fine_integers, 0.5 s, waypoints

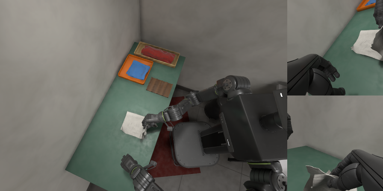R 508 -69 919, 45 38 -81, 88 -32 34, 0, tips 11 30 106, 16 42 105, 2 41 106, -11 38 102, -23 40 92. L 592 107 947, 1 0 -100, -72 69 0, 22, tips 13 -22 104, 18 -56 105, 3 -57 105, -10 -57 103, -23 -58 92. Base. Camera 521 89 1783, -2 -39 -92, -100 6 -1
50842,-6906,91881,-23448,-18137,-9671,0,1140,2953,10601,1642,4173,10524,152,4057,10612,-1087,3822,10233,-2279,4017,9202,59215,10686,94673,-12304,28823,5,2192,1273,-2202,10444,1753,-5644,10504,343,-5666,10520,-1025,-5718,10263,-2341,-5837,9202,0,0,0

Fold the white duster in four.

56300,-9109,90710,-22747,-16027,-6626,0,1520,5769,9465,1586,2829,9953,377,3246,10181,-1083,3839,10223,-2282,4039,9199,59212,10614,94665,-12303,28836,9,2181,1273,-2170,10450,1722,-5697,10506,344,-5647,10525,-1023,-5725,10261,-2423,-5839,9268,27,3,1
